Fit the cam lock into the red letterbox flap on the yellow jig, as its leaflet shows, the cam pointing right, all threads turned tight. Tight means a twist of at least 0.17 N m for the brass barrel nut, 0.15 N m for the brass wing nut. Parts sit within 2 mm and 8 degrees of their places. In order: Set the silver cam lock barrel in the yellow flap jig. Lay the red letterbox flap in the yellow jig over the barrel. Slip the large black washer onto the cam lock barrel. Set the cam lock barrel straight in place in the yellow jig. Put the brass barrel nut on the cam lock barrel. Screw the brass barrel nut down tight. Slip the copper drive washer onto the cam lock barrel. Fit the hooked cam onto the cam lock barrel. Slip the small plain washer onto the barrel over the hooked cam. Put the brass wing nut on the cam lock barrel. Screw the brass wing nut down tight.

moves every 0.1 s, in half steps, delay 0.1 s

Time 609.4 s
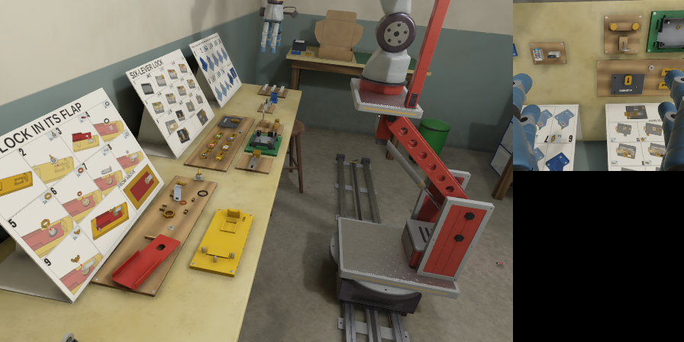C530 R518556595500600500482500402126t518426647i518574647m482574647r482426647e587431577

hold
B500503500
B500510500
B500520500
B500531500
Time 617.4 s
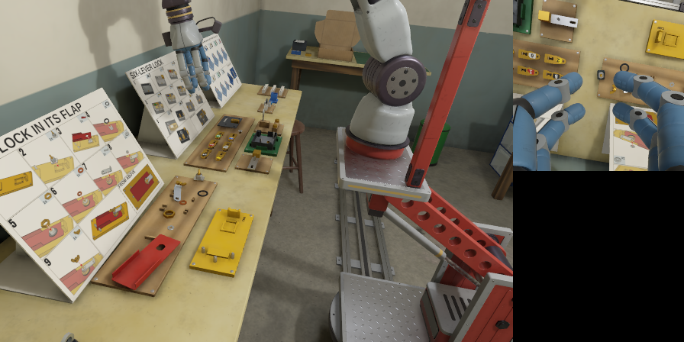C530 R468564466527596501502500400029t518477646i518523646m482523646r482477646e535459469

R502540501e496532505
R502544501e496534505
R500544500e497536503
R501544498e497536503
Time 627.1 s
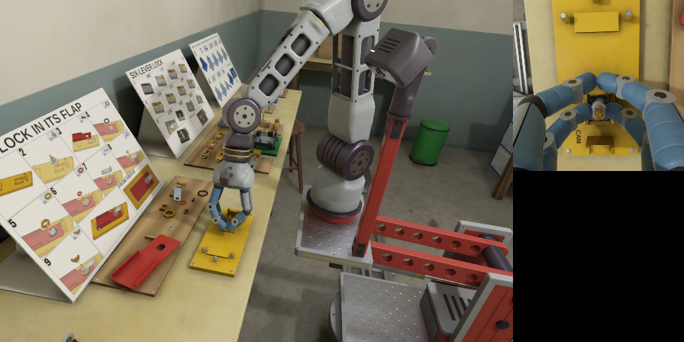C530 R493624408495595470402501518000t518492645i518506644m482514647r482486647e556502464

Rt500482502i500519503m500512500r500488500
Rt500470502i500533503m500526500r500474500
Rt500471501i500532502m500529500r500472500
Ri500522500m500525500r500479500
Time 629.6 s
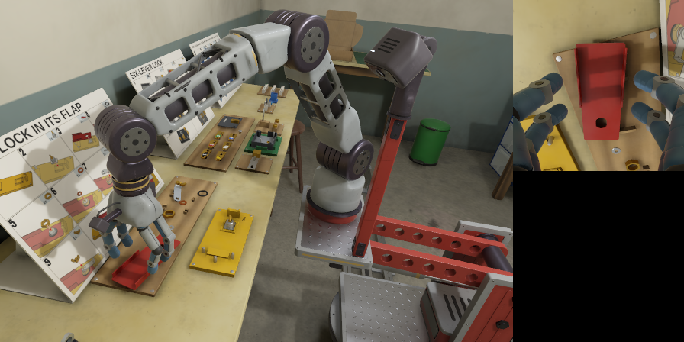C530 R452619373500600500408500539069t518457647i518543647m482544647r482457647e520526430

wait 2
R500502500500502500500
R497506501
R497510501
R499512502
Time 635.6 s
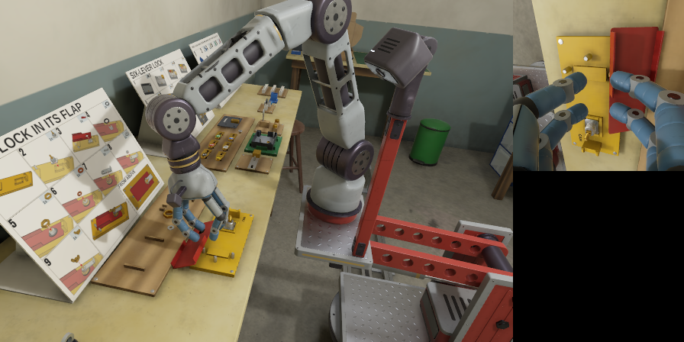C530 R481616390534594493408535517018t518483646i518517646m482518646r482483646e530515444

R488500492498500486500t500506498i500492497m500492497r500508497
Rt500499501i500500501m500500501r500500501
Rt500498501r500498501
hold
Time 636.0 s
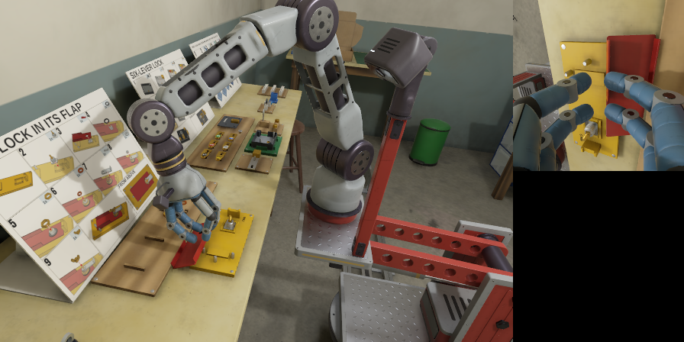C530 R480616390538592492409539516016t518483646i518516646m482516646r482484646e526517442

hold
R500502500i500501500m500501500
R499506502
R499510502
R499512502499500502500
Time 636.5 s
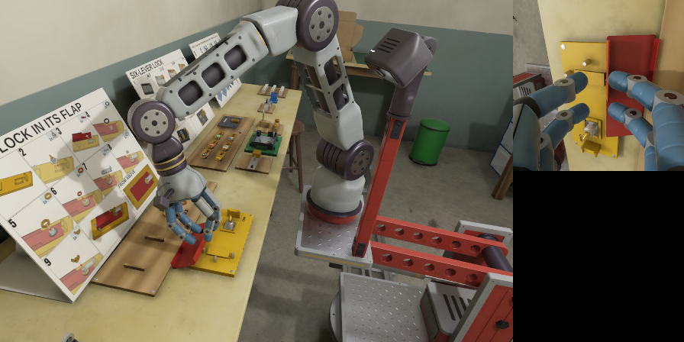C530 R480617390538592492409539516019t518482647i518518647m482518647r482482647e526517442

R500512500
R500512500501500503500
R500512500
R500512500
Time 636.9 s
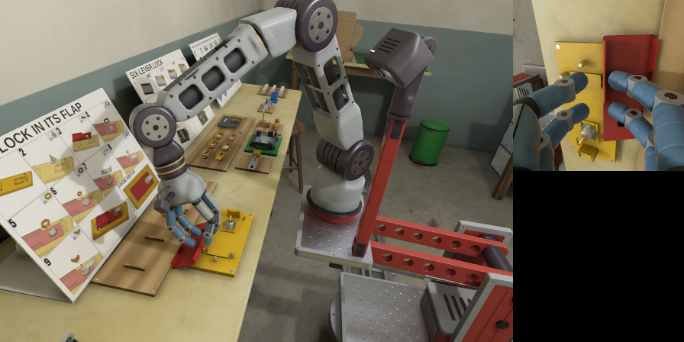C530 R480620390536593492409537516019t518482647i518518647m482518647r482482647e526517442

R500512500
R500512500
R500510500
hold
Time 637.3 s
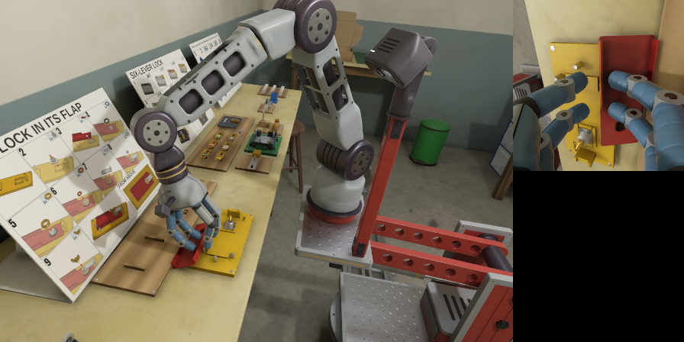C530 R480622390536593492409537516019t518482647i518518647m482518647r482482647e525518441

hold
hold
R500500500497500501500t500503500i500497500m500497500r500502500
R500500500497502501500t500505500i500495500m500495500r500505500
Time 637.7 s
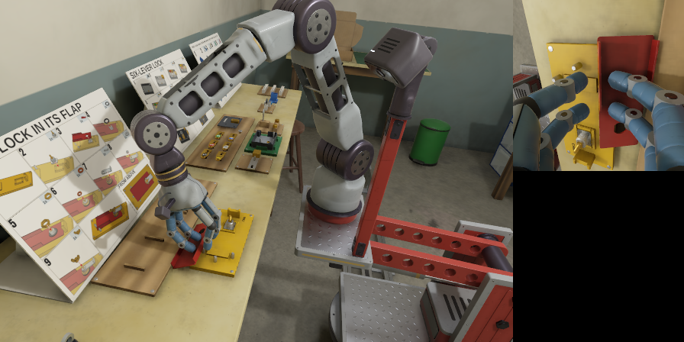C530 R480622390536593491408537516017t518484647i518517647m482517647r482483647e525518441

R501500503t500506500i500495500m500495500
Rt500505500i500494500m500495500r500505500
R500500500t500505500i500494500m500495500r500505500
Rt500505500i500494500m500495500r500505500
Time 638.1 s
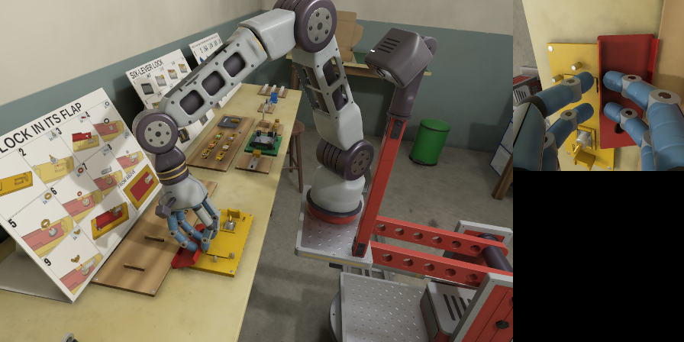C530 R480622390536593491409537517003t518491647i518510647m482511647r482489647e525518442

Rt500505500i500494500m500494500r500505500
Rt500505500i500494500m500494500r500505500
Rt500501499i500498499m500497499
Rt500511494i500484491m500486492r500514493
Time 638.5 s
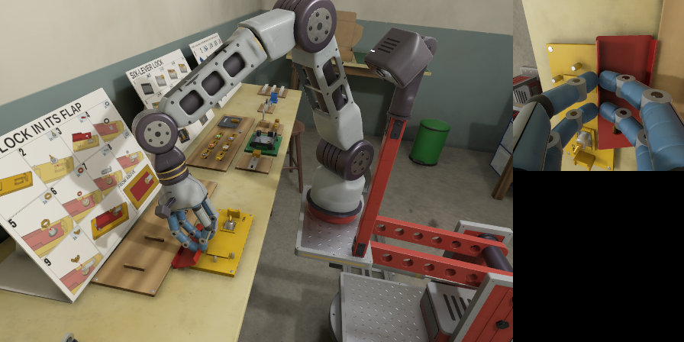C530 R479622390536593491409537517000t518493647i518508648m482508647r482492647e525518442

Rt500521488i500470481m500472483r500528483
R500498500t500527483i500462473m500464474r500536474
R502484501r500534475
R505468502501500503500r500534476
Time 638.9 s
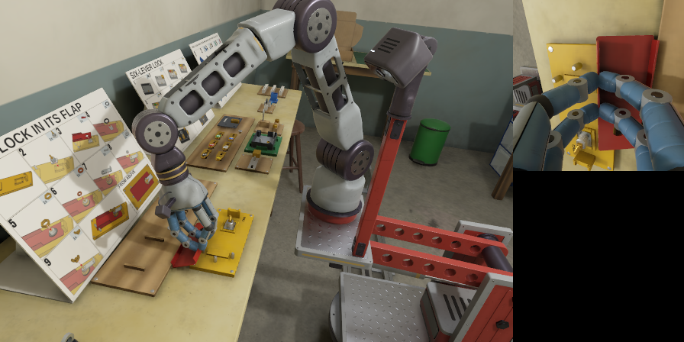C530 R480620390536593491409537517000t518495646i518506646m482506646r482495645e525517442

R523464508503500512500m500465476
R543472513506500525500
R558484518507500532500
R562494519509500533500
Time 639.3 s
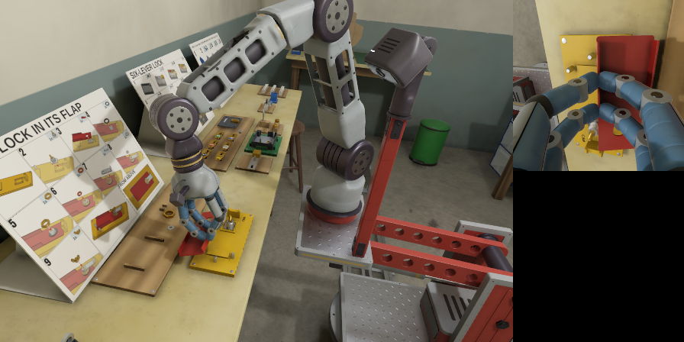C530 R486616392522597494404523518000t518495646i518506646m482506646r482495645e538510447

R557500519510500531500
R550502516507500527500
R537502510505500522500
R525500507504500515500
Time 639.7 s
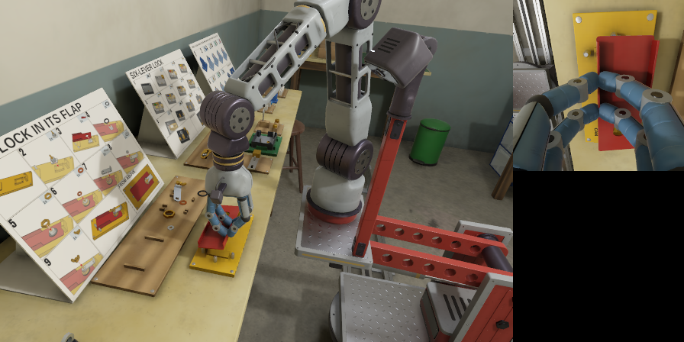C530 R496616396503600499402503519000t518495646i518506646m482506646r482495645e552505453

R512500503
hold
hold
hold
R502500501499498502500
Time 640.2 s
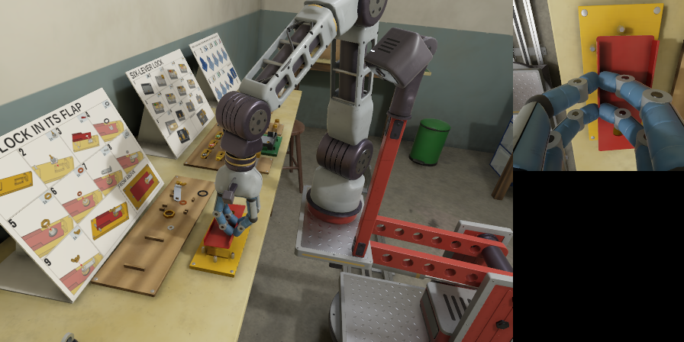C530 R497616396500600500402500519000t518495646i518506646m482506646r482495645e553504454

R501500503497498507500
R503502503496498509500
R503506503496498509500
R502510501496498509500
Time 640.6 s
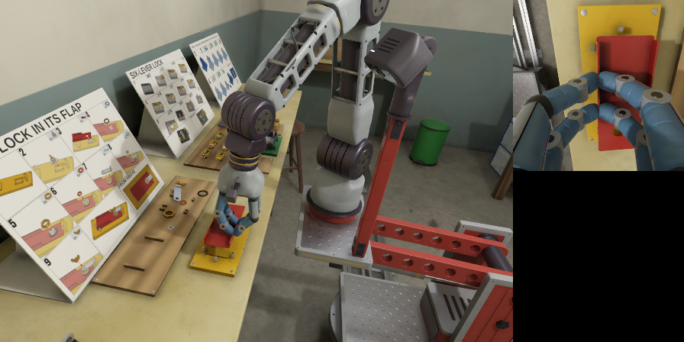C530 R498617397494600498402495517000t518495646i518506646m482506646r482495645e556504456

R502512501
R500514500
R500512500
R500512500
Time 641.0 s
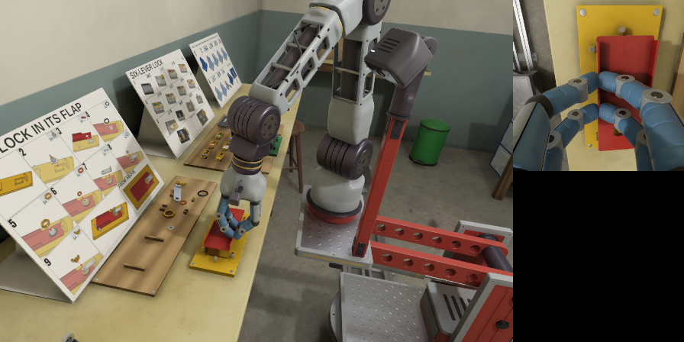C530 R498620397492600497402493517000t518495646i518506646m482506646r482495645e556504456

R500512500
R500512500
R500512500
R500512500
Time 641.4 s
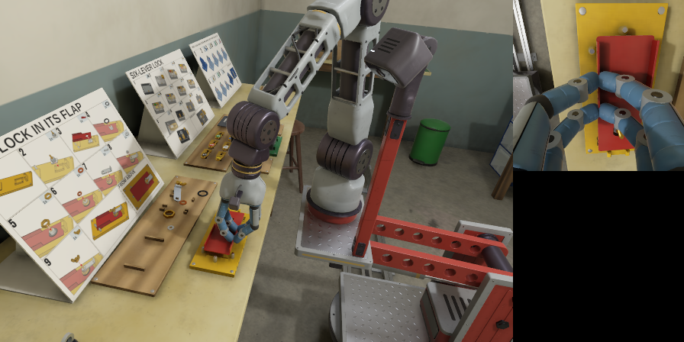C530 R498622397492600497402493517000t518495646i518506646m482506646r482495645e555504455

R500512500
R500512500
R500512500
R500510500
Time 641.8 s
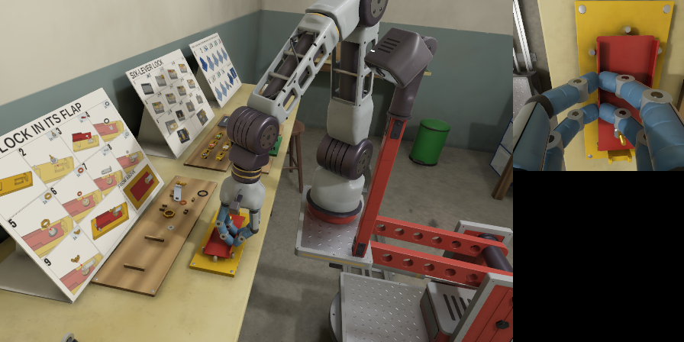C530 R498625397492600497402493517000t518495646i518506646m482506646r482495645e554505453

R500508500
hold
hold
R500500500
hold
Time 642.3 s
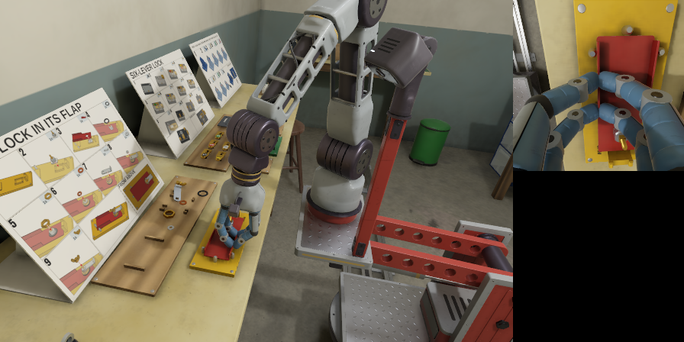C530 R498625397492600497402493517000t518495646i518506646m482506646r482495645e553505453

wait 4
Rt500515492i500477487m500479489r500520489
Rt500501499i500497499m500498499r500502499
Rt500499500i500501500m500501500r500499500
hold
Rt500500499
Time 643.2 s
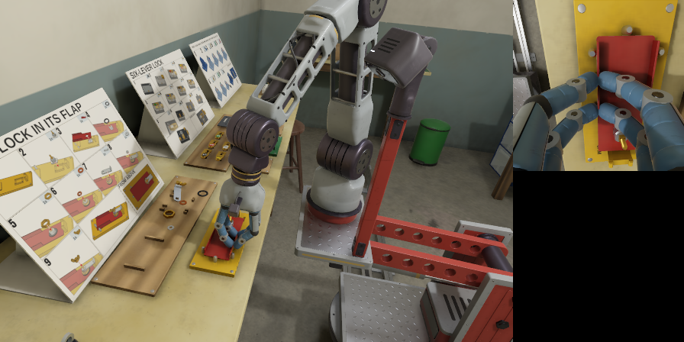C530 R498625397492600497402493517000t518493646i518508647m482508646r482492646e553505453

Ri500500499m500501500r500500499
Rt500496500i500504500m500504500r500496500
Rt500492500i500507500m500508500r500492500
Ri500507500m500509501
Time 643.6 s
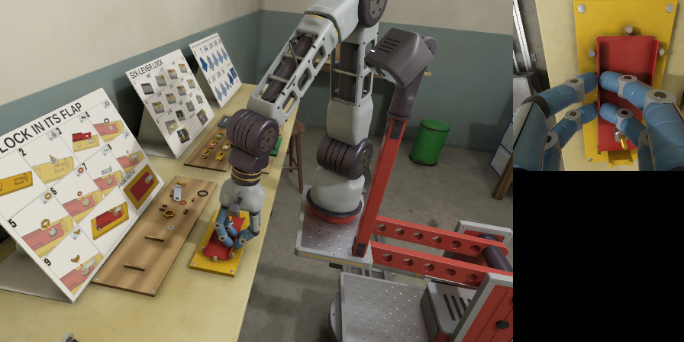C530 R498625397492600497402493517004t518491646i518510647m482510646r482490646e553505453

Ri500504500r500496501
Rt500499501i500501500m500503501
hold
hold
hold
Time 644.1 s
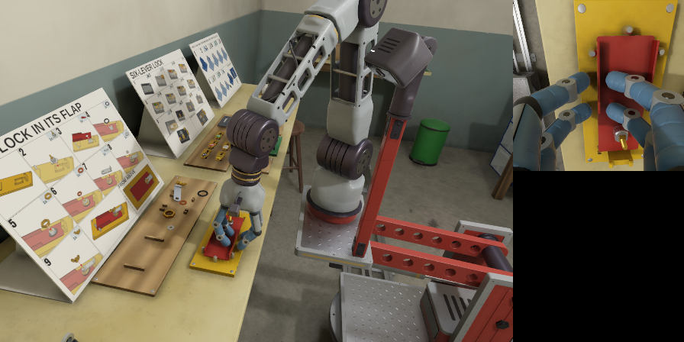C530 R498625397492600497402493517014t518485647i518515647m482516646r482485647e553505453

R498496504
R495484511
R488472525m500500501
R477466546m500499500
R467468562
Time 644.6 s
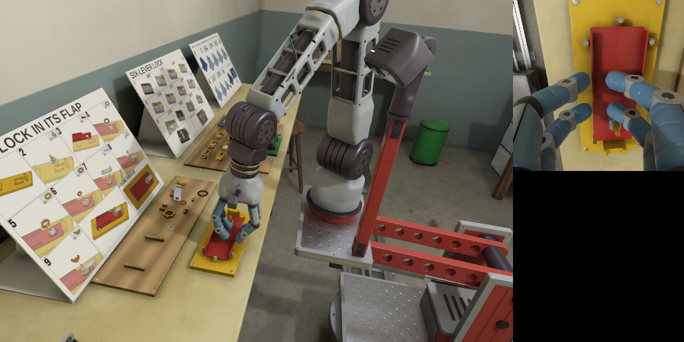C530 R495621402492600496402493517014t518485647i518515647m482516647r482485647e555503457

R465474567
R470484557
R480498539502500501500
R491506520
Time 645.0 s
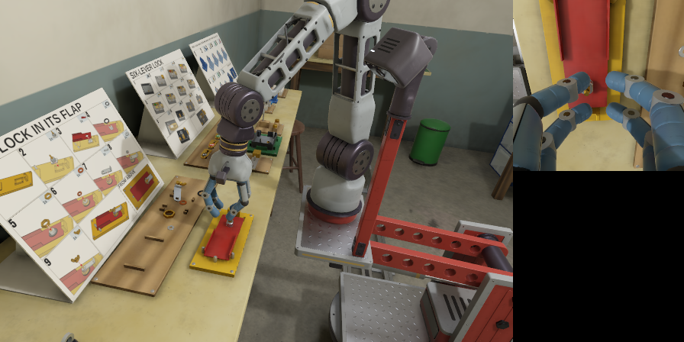C530 R489617413492600496402493517014t518485647i518515647m482516647r482485647e557503462

R497506507
R499502502
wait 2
Rt500498501i500502501m500502501r500498501
Rt500485504i500515504m500514504r500485504
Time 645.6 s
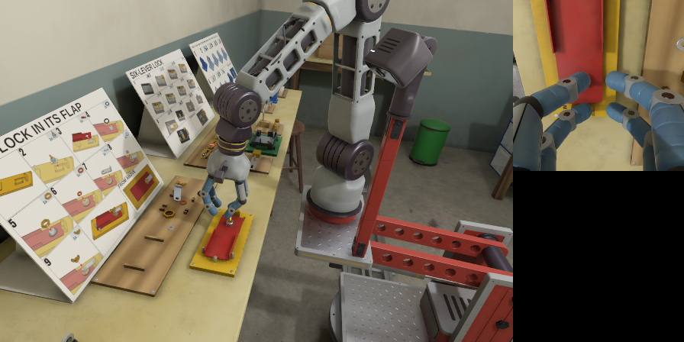C530 R489618414492600497402493517015t518484647i518515647m482516647r482485647e557503462

Rt500466505i500536505m500535505r500464505
Rt500453501i500548501m500548500r500450500
Rt500460497i500545496m500545496r500455496
Rt500474494m500528494
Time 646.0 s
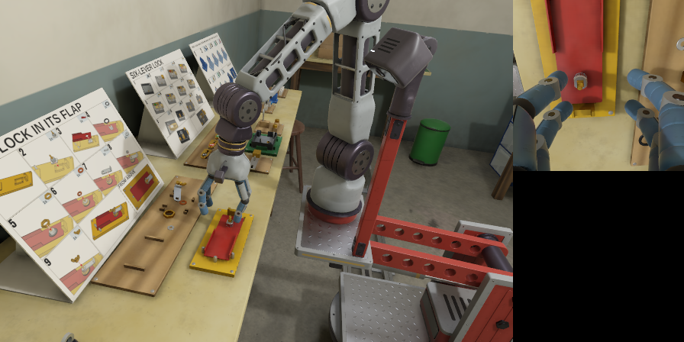C530 R489618414492600497402493517107t518438651i518561651m482561650r482438650e557503462

Rt500486496i500513496r500488496
hold
Rt500497499
hold
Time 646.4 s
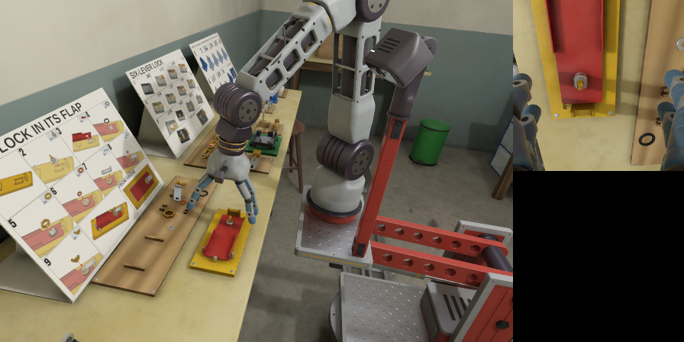C530 R489618414492600497402493517126t518424647i518574647m482573647r482427647e557503462

R499500502t500505500i500497500m500497500r500503500
R498500505498498499500t500508500i500494500m500493500r500507500
R496500509498494499500t500511500i500491500m500490500r500509500
R492502514497492501500t500511500i500490500m500489500r500510500
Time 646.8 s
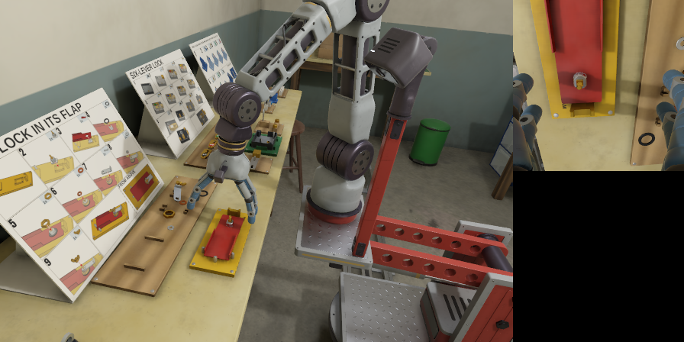C530 R489618415492600496402493516122t518431647i518569647m482568647r482432647e557502463

R490502517496490500500t500509500i500489500m500489500r500510500
R489502519494490499500t500507500i500489500m500490500r500511500
R489502519494488499500t500505500i500489500m500489500r500511500
R490502522496488500500t500505500i500489500m500489500r500511500
